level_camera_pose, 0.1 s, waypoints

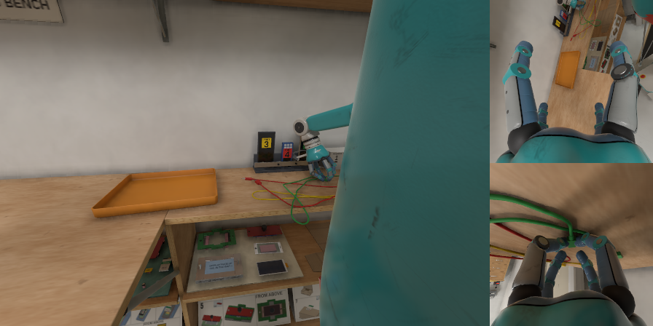R 309 266 567, 37 88 -30, 93 -34 15, 20, tips 0 -13 121, 15 0 121, 0 20 122, -20 0 122. L -247 -161 17, 39 55 74, 85 9 -52, 126, tips 0 73 123, 73 0 123, 0 -73 123, -73 0 123. Base. Head -57 20. Camera 281, 0 34 94, 100 0 0
R577566392537588470593466515020t500500500i500500500m500500500r500500500 L438460254539555574585509448126t500500500i500500500m500500500r500500500 B500500500 E500500

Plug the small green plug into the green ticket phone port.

R577567392537588470593466516017t500511493i482500489m500510501r490500501 L438459254 B501500501 E503498
